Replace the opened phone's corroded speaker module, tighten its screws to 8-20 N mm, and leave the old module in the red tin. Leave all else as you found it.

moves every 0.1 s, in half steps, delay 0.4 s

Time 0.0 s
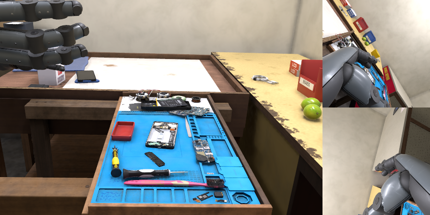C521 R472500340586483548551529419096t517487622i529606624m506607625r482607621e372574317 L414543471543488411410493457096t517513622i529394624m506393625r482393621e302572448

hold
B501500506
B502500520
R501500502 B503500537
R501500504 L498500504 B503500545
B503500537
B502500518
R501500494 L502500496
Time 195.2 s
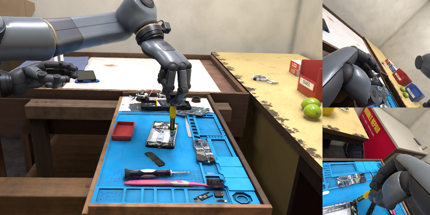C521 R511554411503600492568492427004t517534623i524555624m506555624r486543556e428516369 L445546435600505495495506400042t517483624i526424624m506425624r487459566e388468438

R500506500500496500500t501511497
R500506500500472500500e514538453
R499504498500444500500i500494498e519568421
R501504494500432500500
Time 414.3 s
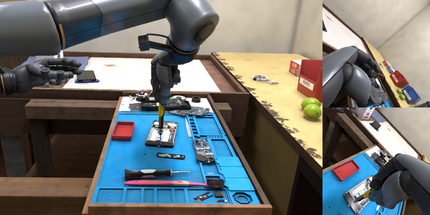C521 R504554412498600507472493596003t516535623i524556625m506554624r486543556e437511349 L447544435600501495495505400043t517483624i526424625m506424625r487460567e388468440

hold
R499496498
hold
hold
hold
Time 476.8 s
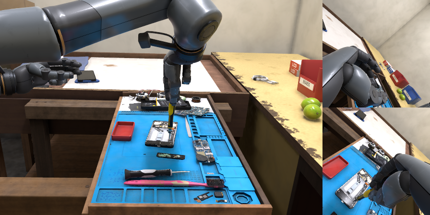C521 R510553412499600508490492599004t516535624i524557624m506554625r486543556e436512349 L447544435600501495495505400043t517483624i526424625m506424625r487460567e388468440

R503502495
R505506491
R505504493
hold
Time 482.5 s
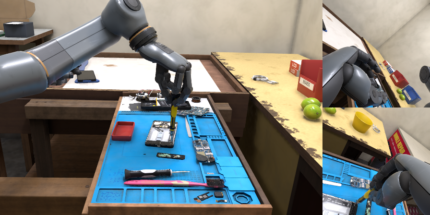C521 R511554412507600497586493450004t516535623i524556624m506554624r486543556e428529360 L447544435600501495495505400043t517483624i526424625m506424625r487460567e388468440

R500504500
hold
hold
R500498500
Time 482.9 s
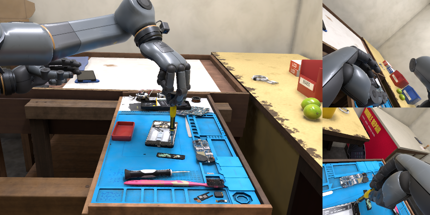C521 R511554412505600494564492423004t516535623i524556624m506554624r486543556e425516373 L447544435600501495495505400043t517483624i526424625m506424625r487460567e388468440

R500492500500496500500
R500492500500476500500
R499496498500456500500e517564438
R498498497500446500500e504574441
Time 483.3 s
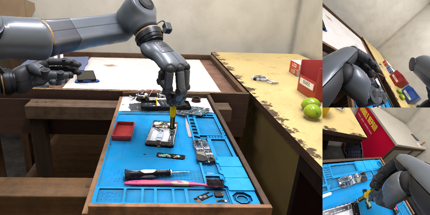C521 R511554412505600494563492423004t516535623i524556624m506554624r486543556e425515373 L447544435600501495495505400043t517483624i526424625m506424625r487460567e388468440

R498498497500444500500
R499500498500424500500
R498500497500400500500
R498500494500388500500
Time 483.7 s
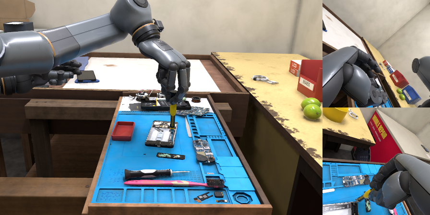C521 R511553412506600496582493443004t516535623i524556624m506554624r486543556e428526363 L447543435600501495495505400043t517483624i526424625m506424625r487460567e388468440

R498498497501386502500
R497498500501384502500
R499500498500384500500
R500500497503388500500
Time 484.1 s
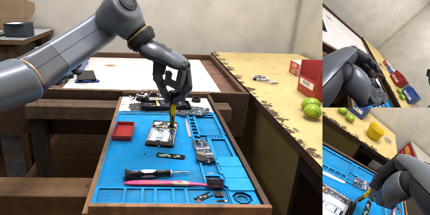C521 R511553411507600500600493506004t516535623i524556624m506554624r486543556e429537343 L447544435600501495495505400043t517483624i526424625m506424625r487460567e388468440

R502498499501390502500
R501496502503410500500
R501496502503432500500
R501498502501446502500
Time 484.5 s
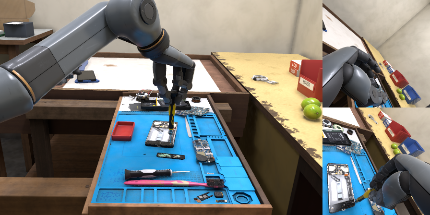C521 R510554411504600505561493579004t516535623i524556624m506554624r486543556e431534333 L447544435600501495495505400043t517483624i526424625m506424625r487460567e388468440

R501498502498450501500
R500498500500458500500
R500498500500476500500
R500498500500492500500
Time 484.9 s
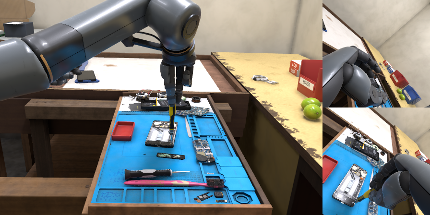C521 R511553411501600508510492599004t516535623i524556624m506554624r486543556e435522340 L447544435600501495495505400043t517483624i526424625m506424625r487460567e388468440

hold
hold
hold
R498502501
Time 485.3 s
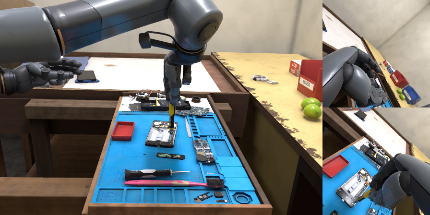C521 R511553411499600508490492599004t516535623i524556624m506554624r486543556e436512349 L447544435600501495495505400043t517483624i526424625m506424625r487460567e388468440

R500504503
hold
R498502501
R498500501
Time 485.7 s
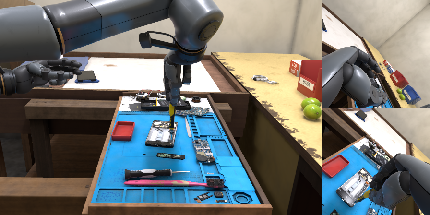C521 R511553411499600508490492599004t516535623i524556624m506554624r486543556e436513349 L447544435600501495495505400043t517483624i526424625m506424625r487460567e388468440

hold
hold
hold
R500500500
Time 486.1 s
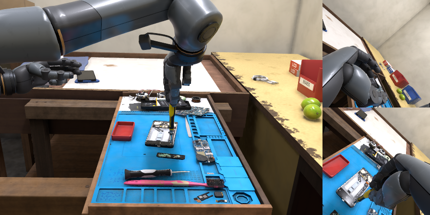C521 R511554411499600507491492599004t516535623i524556624m506554624r486543556e436513349 L447544435600501495495505400043t517483624i526424625m506424625r487460567e388468440

R500502500
R500504500
R500506500
hold
Rm500496499
hold
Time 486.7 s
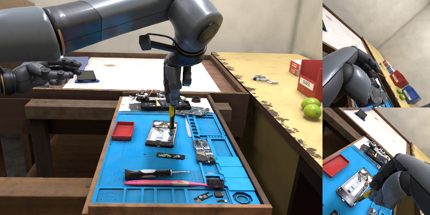C521 R511554411499600508491492599004t516535623i524556624m506554624r486543556e436513349 L447544435600501495495505400043t517483624i526424625m506424625r487460567e388468440

hold
R500504500500520500500
R500504500500540500500
R500504497500550500500
R500504500501550502500
R500506503501562502500
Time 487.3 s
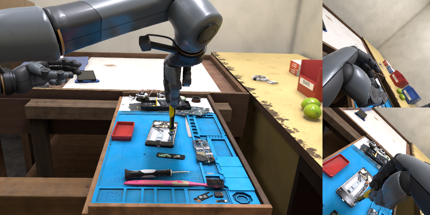C521 R511554411499600508492492599004t516535623i524556624m506554625r486543556e436516347 L447544435600501495495505400043t517483624i526424625m506424625r487460567e388468440

R502506503498586501500
R501506502500604500500
R501506504502612499500
R501506504500614500500
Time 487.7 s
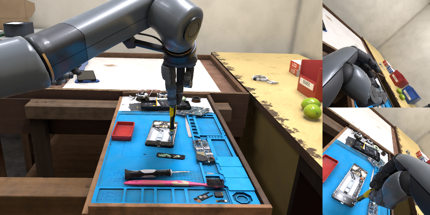C521 R511554412502600507528492596004t516535623i524556624m506554625r486543556e434529336 L447544435600501495495505400043t517483624i526424625m506424625r487460567e388468440

R501506504500616500500
R502506503500618500500
R501506502500616500500
R500504500499608498500
